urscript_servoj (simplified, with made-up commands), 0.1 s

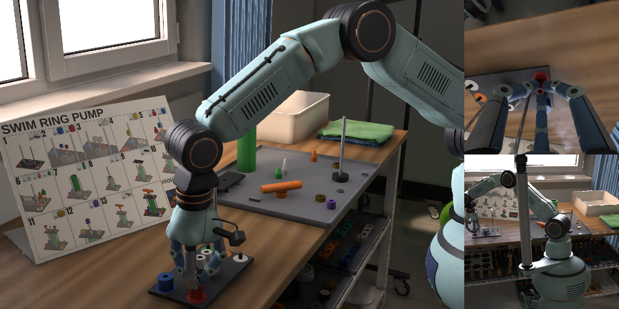R joints -41 41 75 -13 57 7, 441 386 51, 3 -5 -100, 75 66 -1, 8, tips 0 -13 145, 8 5 145, -11 6 145. Torso joints 144. Base. Camera 119 1156 565, 30 -90 -32, -95 -31 0
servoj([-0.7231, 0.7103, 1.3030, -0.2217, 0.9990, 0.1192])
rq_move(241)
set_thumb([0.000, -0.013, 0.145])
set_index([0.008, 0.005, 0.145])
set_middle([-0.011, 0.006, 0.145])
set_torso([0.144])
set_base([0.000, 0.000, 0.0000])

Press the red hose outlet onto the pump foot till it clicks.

servoj([-0.7224, 0.7141, 1.3050, -0.2225, 0.9930, 0.1199])
rq_move(255)
set_thumb([0.000, -0.004, 0.140])
set_index([-0.004, -0.002, 0.137])
set_middle([0.001, -0.001, 0.137])
set_base([0.000, 0.000, -0.0001])
